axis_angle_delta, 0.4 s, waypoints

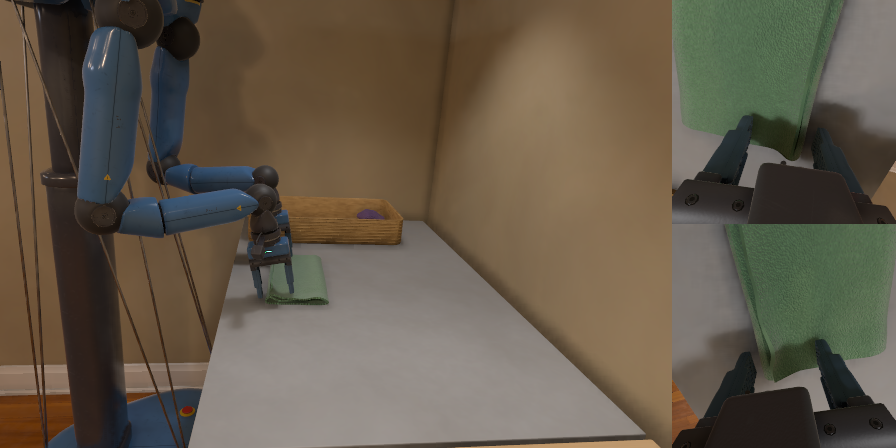R 353 -127 829, 18 0 -98, 98 -2 18, 64. L 359 117 830, 18 0 -98, -98 2 -18, 64. Base. Camera 342 -1161 1306, 14 95 -28, 99 -12 6

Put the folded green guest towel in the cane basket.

right position: 0.5 -0.1 -1.4; rotation: -0.13 0.99 0.09 0.1; gripper: 3.9
left position: 0.5 0.0 -1.3; rotation: 0.04 0.02 1.00 0.5; gripper: 4.0
base: 0.0 0.0 0.0
